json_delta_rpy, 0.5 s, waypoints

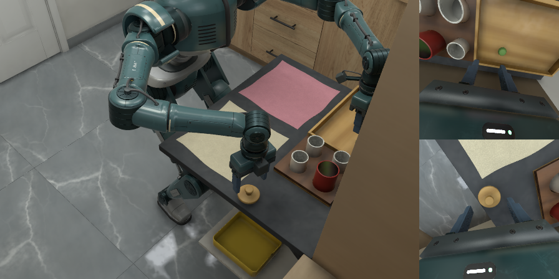R 494 -284 71, 0 -1 -100, 27 96 -1, 76. L 620 57 123, 9 -2 -100, 5 100 -2, 44. Base. Camera 889 -865 1001, -46 49 -74, 73 68 0

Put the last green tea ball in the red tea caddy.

{"right": {"position": {"x": 0.1, "y": 0.0, "z": -0.1}}, "left": {"position": {"x": -0.5, "y": 40.5, "z": -45.9}, "rotation": {"roll": 1.1, "pitch": 4.9, "yaw": 2.6}}, "base": {"forward": -0.2, "left": -0.2, "turn_left": 0.0}}
